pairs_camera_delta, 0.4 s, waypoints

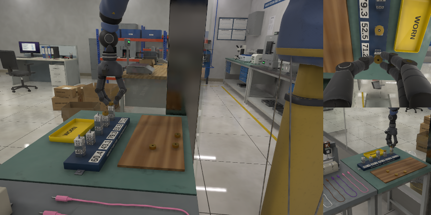R -227 -34 901, -3 95 30, -99 -6 9, 16, tips 0 -20 177, 15 18 179, -15 18 179. Base. Camera 373, 3 -95 -31

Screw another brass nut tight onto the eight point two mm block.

position x=+0 y=+0 z=+0 rotation rx=-0.1 ry=+3.9 rz=+1.2 grip=-15 thumb thumb_x=+0 thumb_y=+13 thumb_z=-4 index index_x=+0 index_y=-7 index_z=-3 middle middle_x=+0 middle_y=-9 middle_z=-4 | base forward=+0 left=+0 turn_left=+0.0
